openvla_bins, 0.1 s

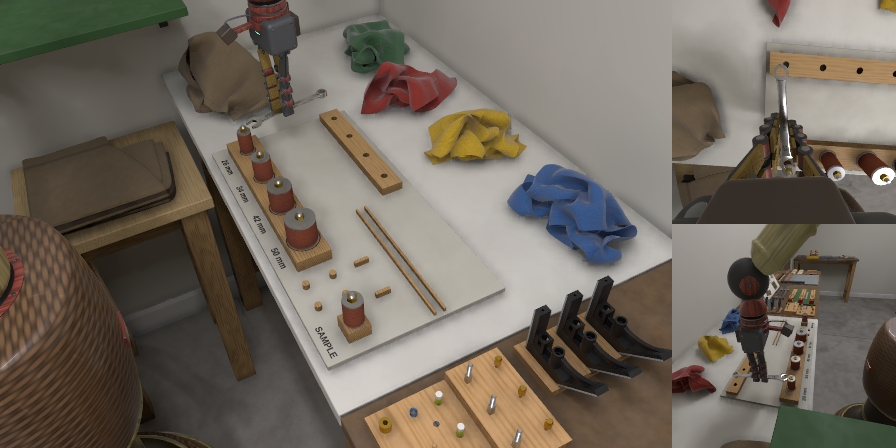R -97 -227 1124, 9 71 70, 53 56 -64, 13. Base. Camera 705, -7 -72 -69

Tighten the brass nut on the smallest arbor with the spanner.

128 128 128 128 128 131 0 128 128 128
